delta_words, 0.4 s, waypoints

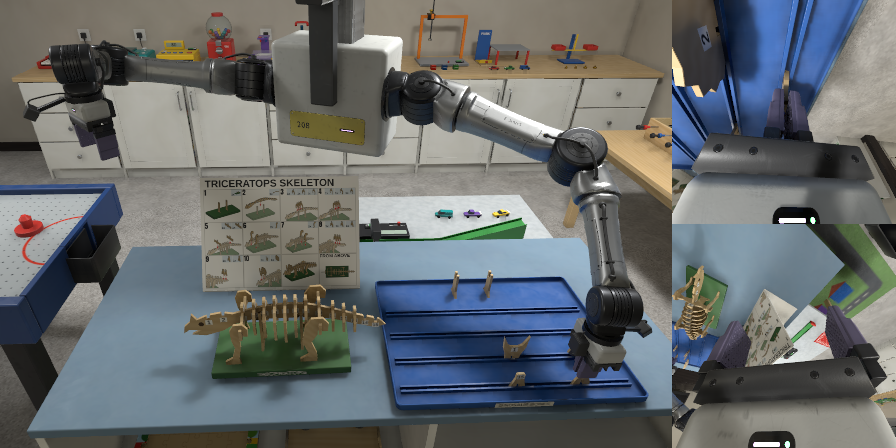R -514 394 935, 0 100 0, -73 0 69, 94. L 518 758 641, 0 100 0, 4 0 -100, 5. Base. Camera 813, 0 53 84, 100 0 0

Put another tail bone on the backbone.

R near 1 tipaway 0 L left 1 up 17 tipaway 0 close 5 B500500500
